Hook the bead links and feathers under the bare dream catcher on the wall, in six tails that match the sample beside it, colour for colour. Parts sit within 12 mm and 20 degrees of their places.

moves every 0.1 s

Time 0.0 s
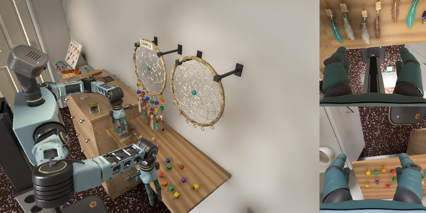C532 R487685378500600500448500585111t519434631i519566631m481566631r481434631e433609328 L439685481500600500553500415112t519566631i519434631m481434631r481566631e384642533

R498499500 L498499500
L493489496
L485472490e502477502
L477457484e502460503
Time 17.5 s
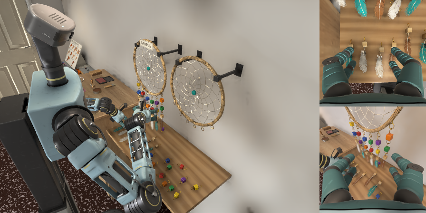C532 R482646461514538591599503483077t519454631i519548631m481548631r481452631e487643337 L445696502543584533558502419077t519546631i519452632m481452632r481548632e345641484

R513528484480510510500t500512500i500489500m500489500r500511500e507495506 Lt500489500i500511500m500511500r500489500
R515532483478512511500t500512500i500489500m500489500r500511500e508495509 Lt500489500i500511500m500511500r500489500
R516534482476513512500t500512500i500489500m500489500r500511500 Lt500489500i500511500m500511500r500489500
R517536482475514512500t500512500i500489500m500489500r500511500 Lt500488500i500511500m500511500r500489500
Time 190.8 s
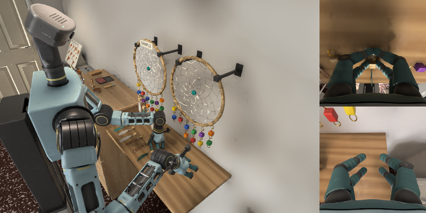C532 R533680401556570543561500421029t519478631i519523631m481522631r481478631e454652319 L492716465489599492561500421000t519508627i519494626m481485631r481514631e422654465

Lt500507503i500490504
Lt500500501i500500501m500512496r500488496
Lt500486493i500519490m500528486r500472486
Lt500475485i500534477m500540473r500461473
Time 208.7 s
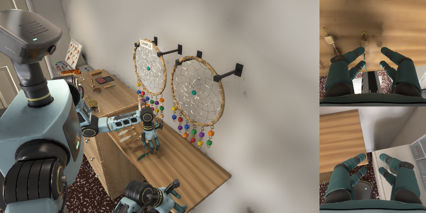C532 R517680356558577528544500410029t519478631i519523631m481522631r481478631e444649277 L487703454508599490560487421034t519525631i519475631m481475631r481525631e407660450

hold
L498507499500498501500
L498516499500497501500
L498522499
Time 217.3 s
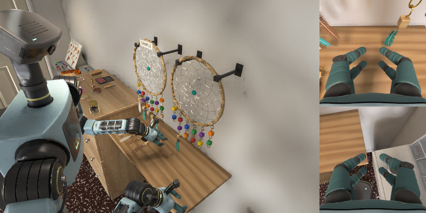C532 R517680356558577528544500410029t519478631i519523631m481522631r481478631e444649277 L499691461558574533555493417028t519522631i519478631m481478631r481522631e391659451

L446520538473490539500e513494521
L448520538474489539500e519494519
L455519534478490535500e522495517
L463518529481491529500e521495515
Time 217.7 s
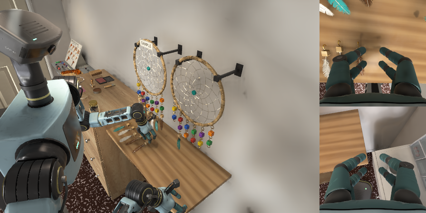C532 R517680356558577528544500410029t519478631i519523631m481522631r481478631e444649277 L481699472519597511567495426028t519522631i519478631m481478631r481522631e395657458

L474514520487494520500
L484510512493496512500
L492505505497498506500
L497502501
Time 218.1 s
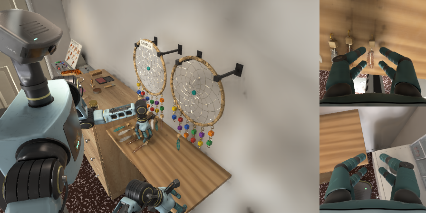C532 R517680356558577528544500410029t519478631i519523631m481522631r481478631e444649277 L474703477502600500571499430028t519522631i519478631m481478631r481522631e399656460

hold
hold
hold
L499507500
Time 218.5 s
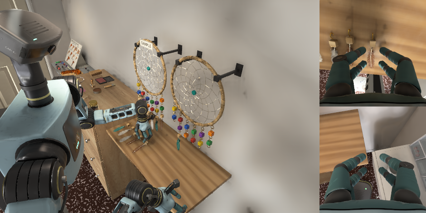C532 R517680356558577528544500410029t519478631i519523631m481522631r481478631e444649277 L474703477501600500571500430028t519522631i519478631m481478631r481522631e399656461

L499514499500499500500
L499521499
L499524499
L499523499
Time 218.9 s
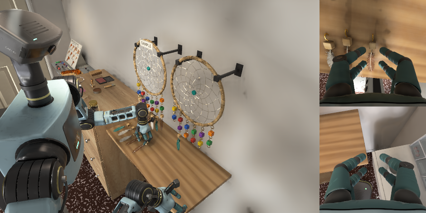C532 R517680356558577528544500410029t519478631i519523631m481522631r481478631e444649277 L474709477500600500572500431028t519522631i519478631m481478631r481522631e399657459

L499520500
L499515500501500500500
L499511500
hold
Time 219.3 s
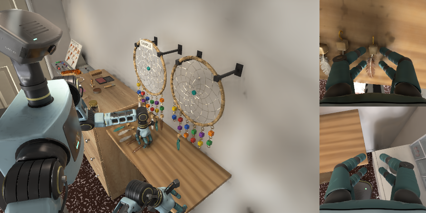C532 R517680356558577528544500410029t519478631i519523631m481522631r481478631e444649277 L474715477500600500572500431028t519522631i519478631m481478631r481522631e399657458

L499503499
hold
Lt500496500i500506500m500505500r500495500
hold
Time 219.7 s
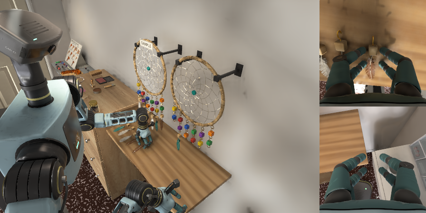C532 R517680356558577528544500410029t519478631i519523631m481522631r481478631e444649277 L474716477500600500572500431027t519522631i519478631m481478631r481522631e399657458

Lt500496500i500506500m500505500
Lt500496500i500505500m500505500r500495500
Lt500496500i500503500
Lt500494498i500511496m500511496r500490497
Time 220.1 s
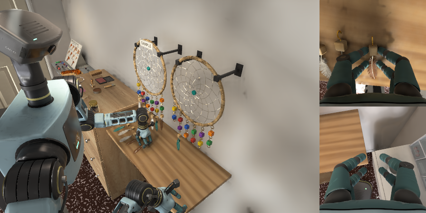C532 R517680356558577528544500410029t519478631i519523631m481522631r481478631e444649277 L474716477500600500572500431016t519517631i519484632m481484631r481516631e399657458

Lt500486494i500523488m500522489r500478490
Lt500482491i500530483m500527485r500473485
Lt500484493i500526486m500517492r500483491
Lt500487494i500523488m500513494r500487494
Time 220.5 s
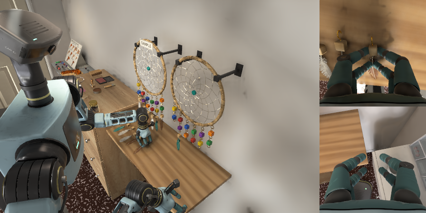C532 R517680356558577528544500410029t519478631i519523631m481522631r481478631e444649277 L474716477500600500572500431012t519515630i519487631m481492628r481508628e399657458

Lt500487495i500522489m500512495r500488495
Lt500488495m500511495r500489495
Lr500490495
Li500521490m500510496
Lm500509496r500491496
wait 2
L503489497501501497500
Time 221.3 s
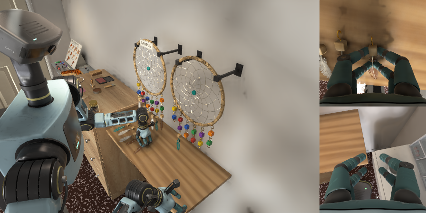C532 R517680356558577528544500410029t519478631i519523631m481522631r481478631e444649277 L474716477500600500572500431012t519515630i519486631m481492628r481508628e400657458

L507478492503502494500
L516470483507504488500
L525469473511505482500m500508497r500492496
L535472464515507476500
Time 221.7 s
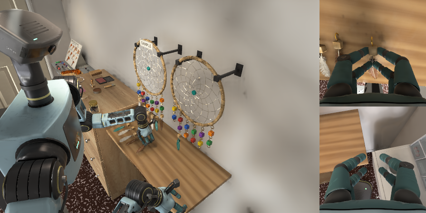C532 R517680356558577528544500410029t519478631i519523631m481522631r481478631e444649277 L480707472514599509569497427012t519515630i519486631m481492628r481508628e397658456

L542473459518509472500e490505485
L546475456520509470500e492505484
L548475455521510469500
L549476455521509468500
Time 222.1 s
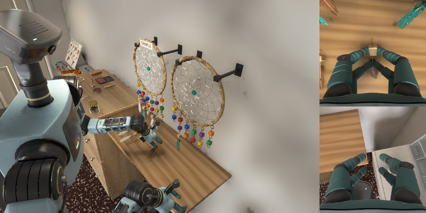C532 R517680356558577528544500410029t519478631i519523631m481522631r481478631e444649277 L496699458545585527559494420012t519515630i519486631m481492628r481508628e395660451

L549476455522509468500
L550476457522509469500e512507476
L548477460522508471500i500521489m500507498r500493497e517506478
L544480468519507476500
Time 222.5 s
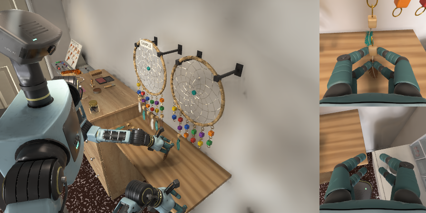C532 R517680356558577528544500410029t519478631i519523631m481522631r481478631e444649277 L513691446572557540550497414012t519515630i519486631m481492629r481508628e398662443

L536485477514505482500
L525490487509504488500
L514495495t500489495i500520490m500505498
L506498499r500494497
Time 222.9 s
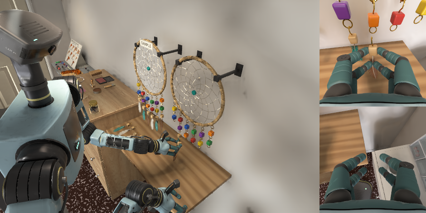C532 R517680356558577528544500410029t519478631i519523631m481522631r481478631e444649277 L522687441580542542547500412012t519515630i519486631m481492629r481508628e404663439

Lt500489496i500519491r500494498
L500500501t500488495i500521489r500494497
Li500522488m500506497r500492496
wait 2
Lt500486494i500523488m500507497r500491496
Li500524487m500508497
L499499501
hold
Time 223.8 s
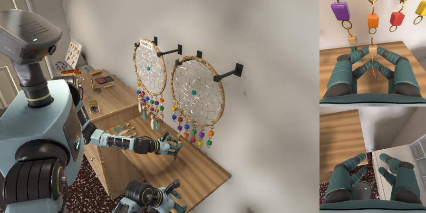C532 R517680356558577528544500410029t519478631i519523631m481522631r481478631e444649277 L522687442580542542546500411012t519515630i519487630m481492629r481508628e404662439

hold
hold
L504499502
L508499504
L512499506
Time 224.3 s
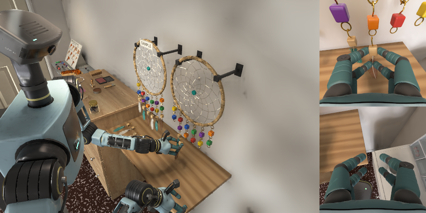C532 R517680356558577528544500410029t519478631i519523631m481522631r481478631e444649277 L524687442580542542546500411012t519515630i519487630m481492629r481508628e406662439

L513500506
L511500506
L510500505
L506502504
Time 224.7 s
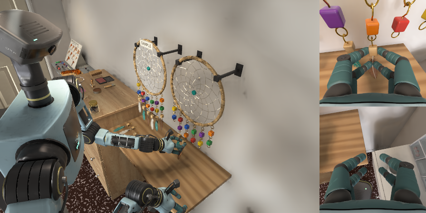C532 R517680356558577528544500410029t519478631i519523631m481522631r481478631e444649277 L528687444580542542546500411012t519515630i519487630m481492629r481508628e409662439

L504503503
L501505502m500507497
L499507501
L498507500
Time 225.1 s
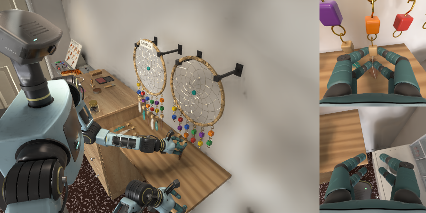C532 R517680356558577528544500410029t519478631i519523631m481522631r481478631e444649277 L529689445580542542546500411012t519515630i519487630m481492629r481508628e410662439

L498507500
hold
hold
hold
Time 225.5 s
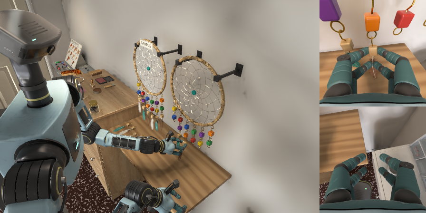C532 R517680356558577528544500410029t519478631i519523631m481522631r481478631e444649277 L529690445581541542546500411012t519515629i519487630m481492629r481508628e410662439

hold
L499501501500500500500t500489496i500519491m500505499r500493498
L498499500t500496498i500507497m500502499r500498499e500499504
Lt500501500i500499500m500499500r500501500
Lt500503500i500497500m500497500r500504500
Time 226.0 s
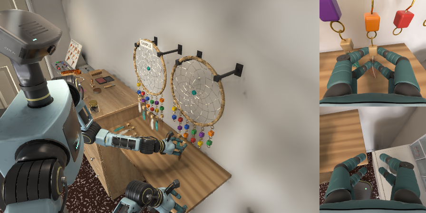C532 R517680356558577528544500410029t519478631i519523631m481522631r481478631e444649277 L529690445581541542546500411013t519516630i519486631m481492629r481508629e410662440

L497499500t500505500i500495500m500494500r500506500
L494499498t500507501i500493500m500488501r500512501
L487499496m500488502r500510502
L479500496499500501500t500502501r500508502
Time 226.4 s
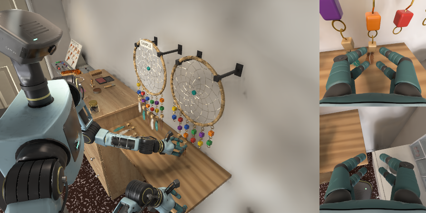C532 R517680356558577528544500410029t519478631i519523631m481522631r481478631e444649277 L528690444581541542546500411025t519522630i519480631m481484629r481516629e409662440

L469501502497499504500
L460503512495499508500r500503501
L453505528492498512500e465495525
L448506542490498516500e464490536
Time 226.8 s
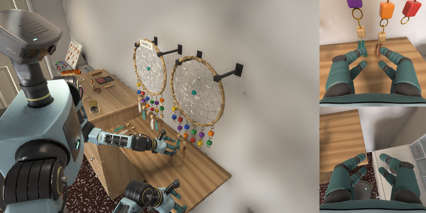C532 R517680356558577529544500410029t519478631i519523631m481522631r481478631e444649277 L516691446577549541547499412029t519523631i519478631m481478631r481522631e399662443

L446507551488497519500e466485543
L445507555487497521500e468481545
L445507556487497521500e470477545
L445506556487497522500e472473544
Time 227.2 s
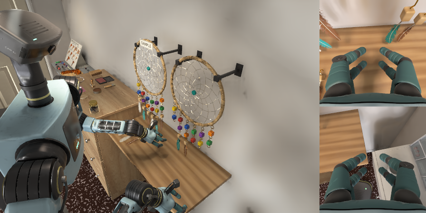C532 R517680356558577528544500410029t519478631i519523631m481522631r481478631e444649277 L498694463563570534550497414029t519522631i519478631m481478631r481522631e387656457

L445506556487497522500e475470542
L446506557487497522500e478468539
L446506557487497522500e481468535
L446506558488496522500e484468531
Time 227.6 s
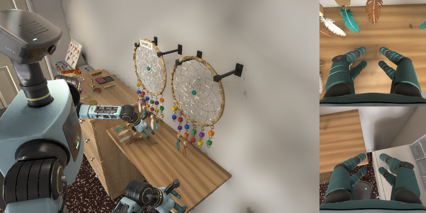C532 R517680356558577528544500410029t519478631i519523631m481522631r481478631e444649277 L479697481544587524554496416029t519522631i519478631m481478631r481522631e379646470

L446506558488496522500
L447506558488496522500
L448506557488496521500
L450507556488496521500
